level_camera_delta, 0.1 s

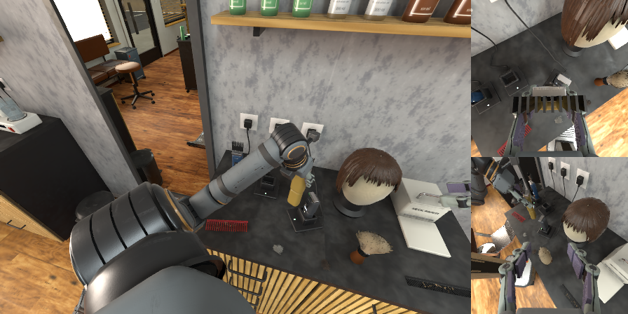R 479 358 267, -55 66 51, 78 18 60, 69. L 207 476 419, 39 87 29, 68 -6 -73, 43. Camera 710, 0 68 74, 100 0 0

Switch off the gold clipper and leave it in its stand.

R500500500500500500537 L471516565505473502490
